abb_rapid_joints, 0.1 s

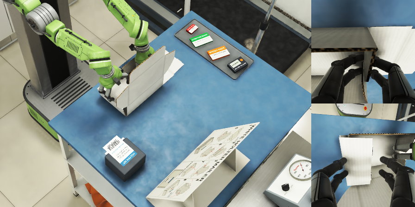R joints -2 -9 69 40 56 -118 -47, 535 -111 110, 5 28 -96, -2 96 28, 79, tips 18 -46 147, 18 48 147, -18 48 147, -18 -47 146. L joints -16 -3 27 75 25 -98 -46, 540 88 19, 31 0 -95, 3 100 2, 0, tips 19 10 141, 18 -4 142, -18 -6 140, -18 8 140. Torso joints 808. Base. Camera 1257 -805 1581, -32 43 -84, 73 68 7
T_ROB_R: MoveAbsJ [-2.1,-9.3,69.0,39.8,55.8,-117.5,-46.7], vmax, fine, tool0;
T_ROB_R: g_MoveTo 78.6;
T_ROB_R: Set_thumb [18.1,-46.2,146.9];
T_ROB_R: Set_index [18.4,48.4,146.6];
T_ROB_R: Set_middle [-18.4,48.3,146.5];
T_ROB_R: Set_ring [-18.4,-47.3,146.3];
T_ROB_L: MoveAbsJ [-16.0,-2.9,26.7,74.7,24.7,-97.7,-46.3], vmax, fine, tool0;
T_ROB_L: g_MoveTo 0.0;
T_ROB_L: Set_thumb [18.9,9.9,141.4];
T_ROB_L: Set_index [18.4,-3.5,141.5];
T_ROB_L: Set_middle [-18.4,-6.1,140.2];
T_ROB_L: Set_ring [-18.4,7.9,139.7];
Set_torso [808.1];
Set_base [0.0,0.0,0.0];

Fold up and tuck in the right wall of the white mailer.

T_ROB_R: MoveAbsJ [-2.0,-8.8,68.3,39.2,57.8,-116.4,-47.2], vmax, fine, tool0;
T_ROB_R: g_MoveTo 75.6;
T_ROB_R: Set_thumb [17.6,-42.9,147.3];
T_ROB_R: Set_index [18.4,48.2,146.5];
T_ROB_R: Set_middle [-18.4,48.3,146.4];
T_ROB_R: Set_ring [-18.4,-45.0,146.7];
T_ROB_L: MoveAbsJ [-16.1,-2.6,25.4,73.7,23.7,-95.6,-47.0], vmax, fine, tool0;
T_ROB_L: Set_thumb [18.7,-6.7,132.4];
T_ROB_L: Set_index [18.4,2.4,142.1];
T_ROB_L: Set_middle [-18.4,5.5,134.2];
T_ROB_L: Set_ring [-18.4,-4.7,133.8];
Set_torso [807.0];
